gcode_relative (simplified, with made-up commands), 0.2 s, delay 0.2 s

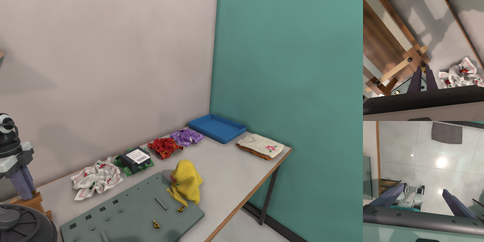R 416 -145 416, 0 0 -100, 0 -100 0, 128. L 19 732 153, 0 0 -100, 47 88 0, 13. Base. Head 49 24. Camera 131 69 612, 60 69 -41, 75 -66 0

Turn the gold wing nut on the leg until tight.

T2 G91 G1 X-0.7 Y0.6 Z-0.1 A0.0 B0.0 C-23.7 S0.0
